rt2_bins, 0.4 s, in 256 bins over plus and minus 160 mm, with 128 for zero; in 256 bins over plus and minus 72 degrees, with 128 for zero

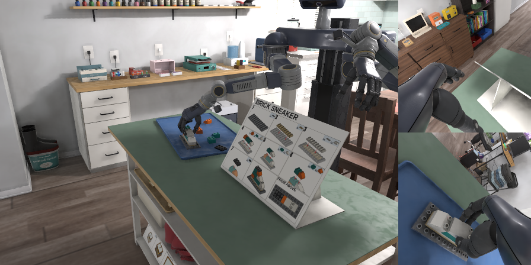R 576 -261 60, -8 -26 -96, 92 -40 3, 25, tips 13 28 124, 23 68 125, 6 68 124, -11 43 56, -22 42 51. L 440 369 315, 34 -17 -93, -56 -83 -5, 96, tips 15 12 123, 21 -106 124, 4 -106 125, -13 -107 122, -28 -104 102. Base. Camera 1365 814 569, -58 -73 -36, -78 62 -1

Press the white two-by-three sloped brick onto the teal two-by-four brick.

0 127 128 146 129 127 128 166 126 108 132 129 141 129 128 140 131 128 128 128 128 128 128 129 128 128 128 128 128 0 128 128 128 128 128 128 128 128 128 128 128 128 128 128 128 128 128 128
